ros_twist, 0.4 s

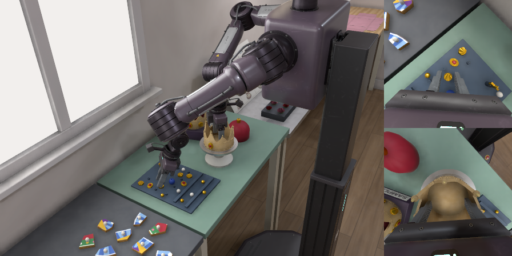R 352 7 120, 0 0 -100, -72 70 -1, 80. L 452 284 40, 29 28 -91, 69 -72 0, 31. Base. Camera -296 1084 966, 49 -68 -54, -83 -56 -5

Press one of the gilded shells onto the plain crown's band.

right_twist: {linear: {x: 0.000, y: 0.000, z: 0.000}, angular: {x: 0.00, y: 0.00, z: 0.00}}
right_gripper: {position: 0.082}
left_twist: {linear: {x: 0.001, y: 0.001, z: -0.037}, angular: {x: 0.01, y: -0.02, z: 0.05}}
left_gripper: {position: 0.031}
cmd_vel: {linear: {x: 0.000, y: 0.000}, angular: {z: 0.000}}
